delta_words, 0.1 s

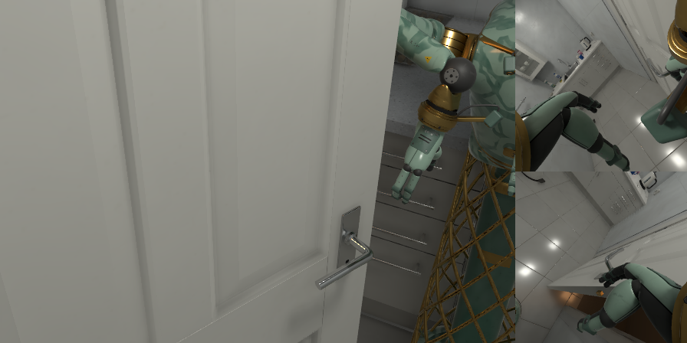R 277 743 971, 7 94 33, -65 29 -70, 68, tips 13 0 104, 18 80 106, 3 80 105. L 407 653 875, 0 100 0, 45 0 89, 81, tips 13 10 103, 18 -89 104, 3 -89 105. Camera 1839, 0 60 80, 100 -1 0

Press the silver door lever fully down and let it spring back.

R left 18 down 12 near 40 tipnear 1 cw 8 tipleft 4 open 1t500499500i500500500m500501500 L right 0 tipaway 0
